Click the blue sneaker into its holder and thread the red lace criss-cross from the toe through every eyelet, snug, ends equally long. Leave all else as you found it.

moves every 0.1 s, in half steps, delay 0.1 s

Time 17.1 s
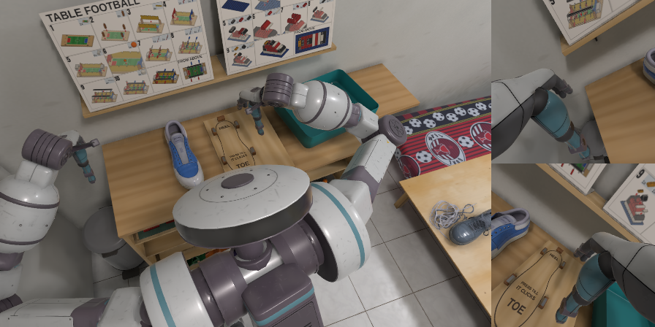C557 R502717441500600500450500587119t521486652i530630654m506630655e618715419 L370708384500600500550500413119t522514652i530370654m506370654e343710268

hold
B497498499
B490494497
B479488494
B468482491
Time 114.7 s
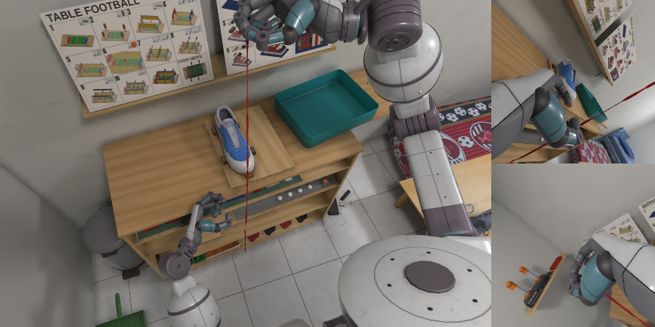C557 R496580365417517447446500584000t524550633i529564635m509556578e616666397 L484740360592504539539500408021t524471633i525413635m509446593e491793226

hold
hold
hold
hold
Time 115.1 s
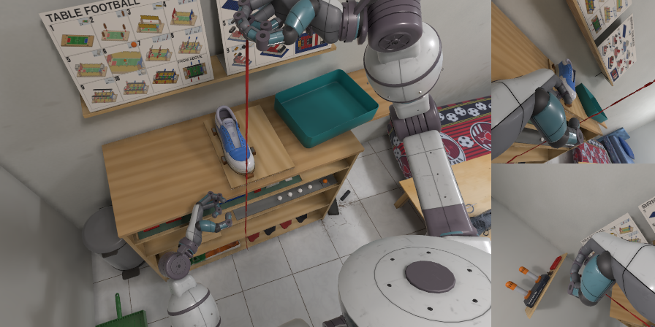C557 R496580365417517447446500584000t524550633i529564635m509556578e616666397 L484740360592504539539500408021t524471633i525413635m509446593e491793226

hold
hold
hold
hold
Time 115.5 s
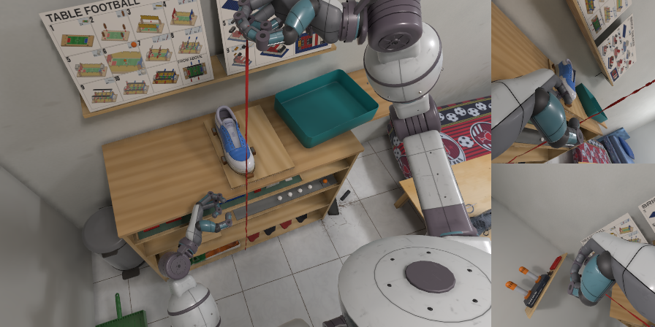C557 R496580365417517447446500584000t524550633i529564635m509556578e616666397 L484740360592504539539500408021t524471633i525413635m509446593e491793226

hold
hold
hold
hold
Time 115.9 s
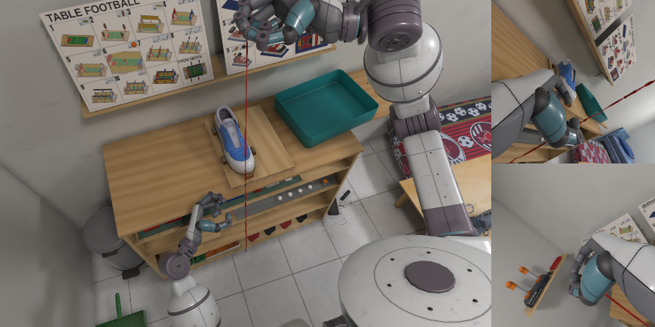C557 R496580365417517447446500584000t524550633i529564635m509556578e616666397 L484740360592504539539500408021t524471633i525413635m509446593e491793226

hold
hold
hold
hold
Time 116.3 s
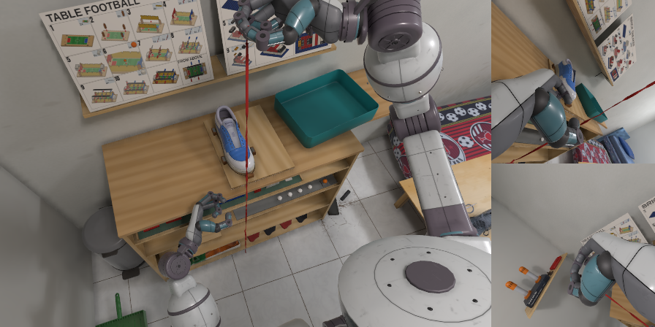C557 R496580365417517447446500584000t524550633i529564635m509556578e616666397 L484740360592504539539500408021t524471633i525413635m509446593e491793226

hold
hold
hold
hold
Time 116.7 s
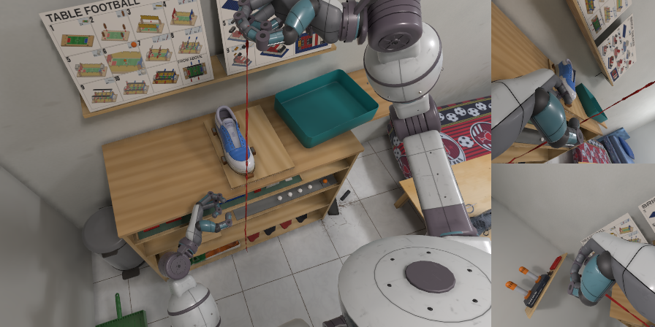C557 R496580365417517447446500584000t524550633i529564635m509556578e616666397 L484740360592504539539500408021t524471633i525413635m509446593e491793226

hold
hold
hold
hold
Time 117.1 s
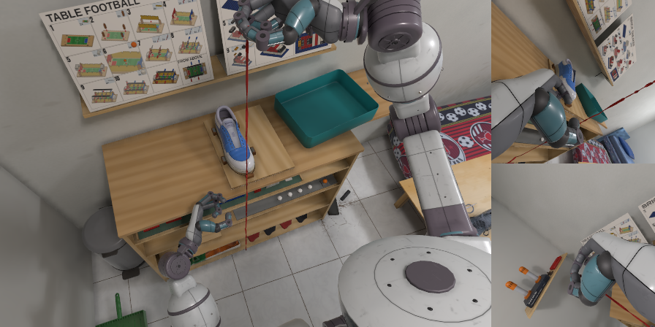C557 R496580365417517447446500584000t524550633i529564635m509556578e616666397 L484740360592504539539500408021t524471633i525413635m509446593e491793226

hold
hold
hold
hold
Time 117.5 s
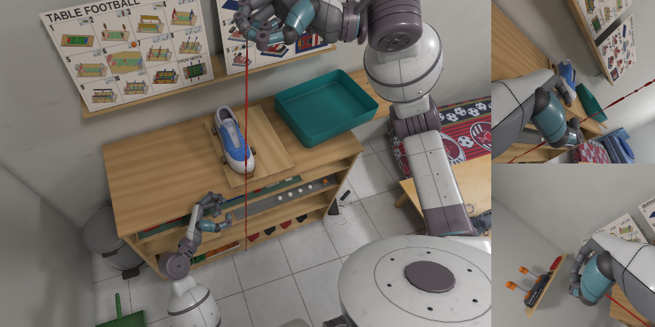C557 R496580365417517447446500584000t524550633i529564635m509556578e616666397 L484740360592504539539500408021t524471633i525413635m509446593e491793226

hold
hold
hold
hold
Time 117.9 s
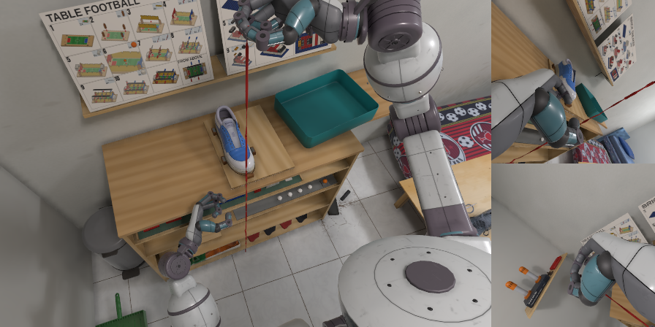C557 R496580365417517447446500584000t524550633i529564635m509556578e616666397 L484740360592504539539500408021t524471633i525413635m509446593e491793226

hold
hold
hold
hold
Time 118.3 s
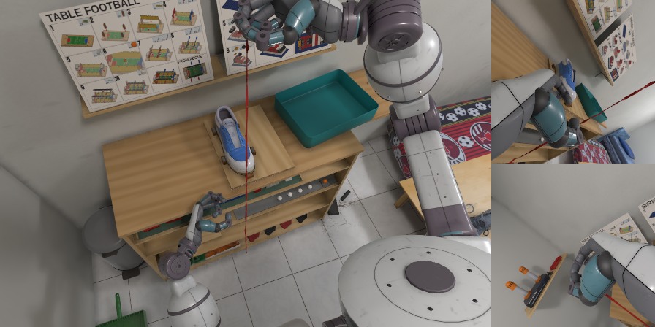C557 R496580365417517447446500584000t524550633i529564635m509556578e616666397 L484740360592504539539500408021t524471633i525413635m509446593e491793226

hold
hold
hold
hold
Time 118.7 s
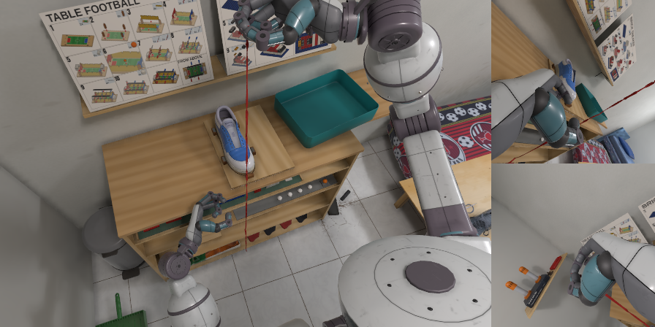C557 R496580365417517447446500584000t524550633i529564635m509556578e616666397 L484740360592504539539500408021t524471633i525413635m509446593e491793226

hold
hold
hold
hold
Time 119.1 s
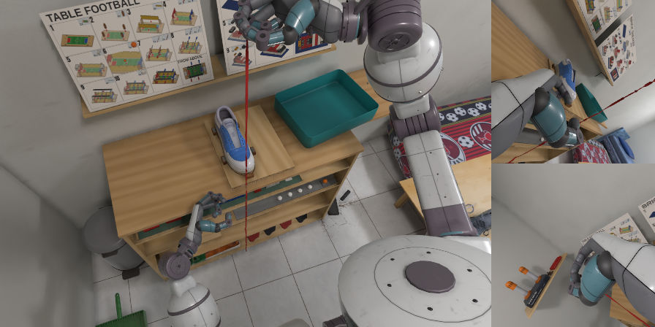C557 R496580365417517447446500584000t524550633i529564635m509556578e616666397 L484740360592504539539500408021t524471633i525413635m509446593e491793226

hold
hold
hold
hold
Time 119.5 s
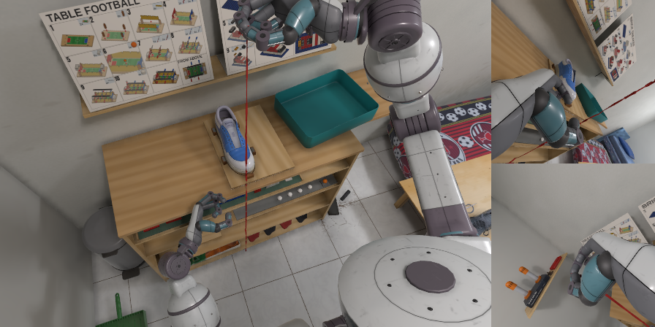C557 R496580365417517447446500584000t524550633i529564635m509556578e616666397 L484740360592504539539500408021t524471633i525413635m509446593e491793226

hold
hold
hold
hold
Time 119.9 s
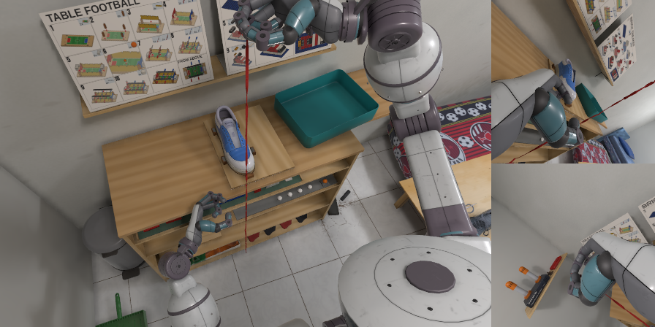C557 R496580365417517447446500584000t524550633i529564635m509556578e616666397 L484740360592504539539500408021t524471633i525413635m509446593e491793226

hold
hold
hold
hold
hold
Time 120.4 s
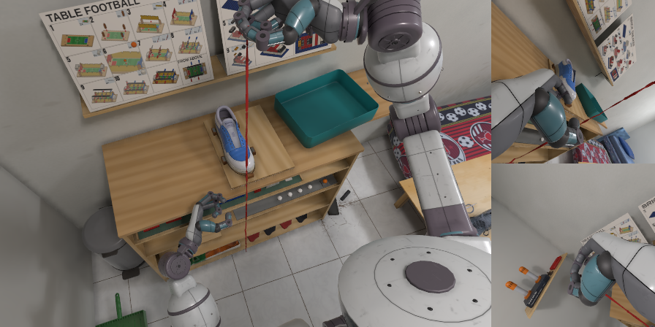C557 R496580365417517447446500584000t524550633i529564635m509556578e616666397 L484740360592504539539500408021t524471633i525413635m509446593e491793226

hold
hold
hold
hold
